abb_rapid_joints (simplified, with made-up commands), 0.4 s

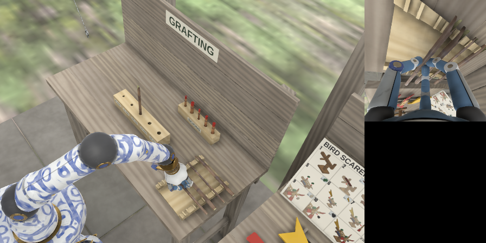R joints 29 44 23 104 -52 25 30, 586 -121 823, 28 -13 -95, 96 4 28, 7, tips 0 -15 147, 8 6 146, -8 6 145. Torso joints 520. Base. Camera 149 -638 2067, 39 49 -78, 82 -58 4
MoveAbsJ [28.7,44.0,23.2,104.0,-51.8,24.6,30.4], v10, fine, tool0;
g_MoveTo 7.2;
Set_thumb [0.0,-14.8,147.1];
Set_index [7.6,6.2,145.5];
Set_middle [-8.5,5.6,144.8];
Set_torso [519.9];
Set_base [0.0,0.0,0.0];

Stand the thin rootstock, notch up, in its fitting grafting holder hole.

MoveAbsJ [29.2,40.3,27.7,104.9,-50.1,29.3,31.1], v150, fine, tool0;
g_MoveTo 0.0;
Set_thumb [0.0,-6.2,143.2];
Set_index [6.5,-0.5,143.5];
Set_middle [-9.2,1.8,144.4];
